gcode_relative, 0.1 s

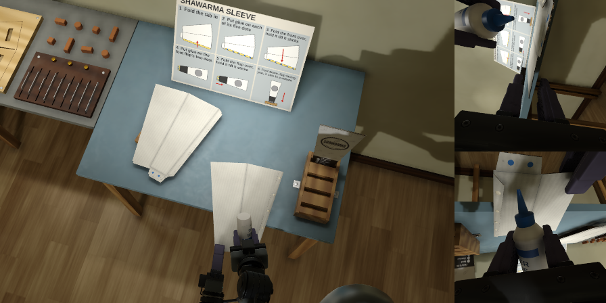R 420 46 857, 72 5 -69, -7 100 0, 39. L 393 120 781, 99 -17 0, 0 1 -100, 26. Base. Camera 214 98 2091, 35 -1 -94, -3 -100 0

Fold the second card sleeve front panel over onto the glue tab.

T1 G91 G1 X6.5 Y-6.0 Z9.9 A0.0 B0.0 C0.0 S1.0
T2 G91 G1 X0.0 Y0.0 Z0.0 A0.0 B0.0 C0.0 S0.0
